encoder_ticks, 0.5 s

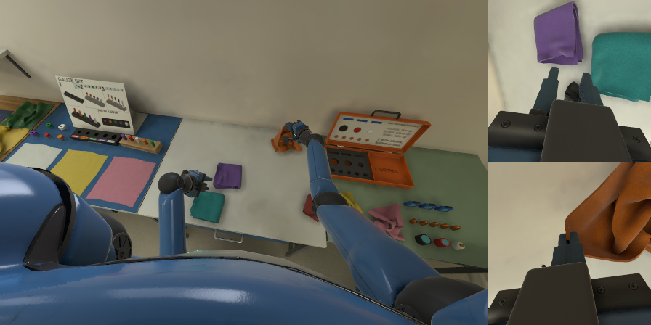R joints -2 34 48 52 -31 19, 796 -101 980, 79 43 -44, -28 -38 -88, 3. L joints 16 -18 129 21 -87 -118, 407 229 971, 47 -23 -85, -84 20 -51, 32. Torso joints 776. Base. Head 10 58. Camera 98 12 1688, 52 9 -85, 17 -98 0
2026,2431,2599,2636,1691,2261,3,2236,1840,3514,2287,1061,701,32,776,0,0,2048,2161,2708

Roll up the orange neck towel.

2014,2362,2794,2458,1613,2265,0,2260,1866,3497,2375,1028,754,35,776,0,0,2048,2163,2708
